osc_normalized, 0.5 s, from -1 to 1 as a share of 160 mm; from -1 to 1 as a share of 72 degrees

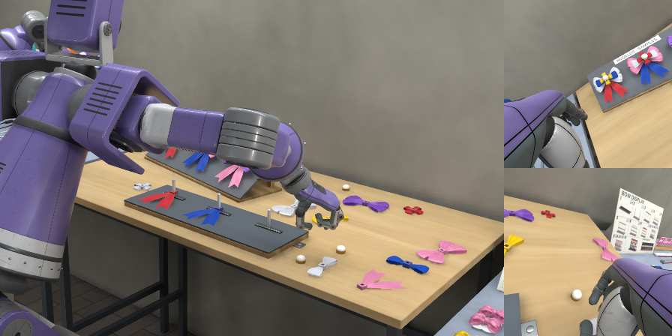R 397 -436 64, 10 10 -99, 72 -70 0, 13, tips 17 27 106, 17 67 108, 6 44 74, -10 40 66. L 388 381 249, 0 0 -100, -100 0 0, 96, tips 15 12 123, 21 -106 124, 4 -106 125, -13 -107 122. Base. Camera -835 -1191 690, 75 58 -32, 62 -79 3

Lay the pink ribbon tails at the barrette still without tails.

[-0.276, -0.591, -0.105, -0.012, 0.023, -0.487, 0.73, 0.000, 0.000, 0.000, 0.000, 0.000, 0.000, 0.000, 0.000, 0.000, 0.000, 0.000, 0.000, 0.000, 0.000, 0.000, 0.000, 0.000, 0.000, -1.00, 0.000, 0.000, 0.000, 0.000, 0.000, 0.000, 0.000, 0.000, 0.000, 0.000, 0.000, 0.000, 0.000, 0.000, 0.000]
